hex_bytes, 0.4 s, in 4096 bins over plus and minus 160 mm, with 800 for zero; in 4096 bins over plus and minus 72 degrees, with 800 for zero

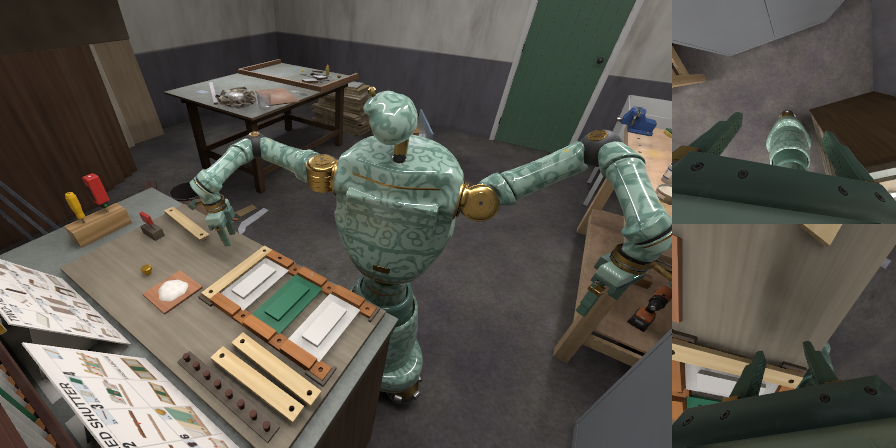R -355 732 882, 16 99 -1, 0 1 100, 52. L 629 611 513, 0 100 0, -91 0 -42, 110. Base. Camera 827, 1 61 80, 100 -1 0

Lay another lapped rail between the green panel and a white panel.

C6CAF073387C7A3A74865800800800800800800000800800800
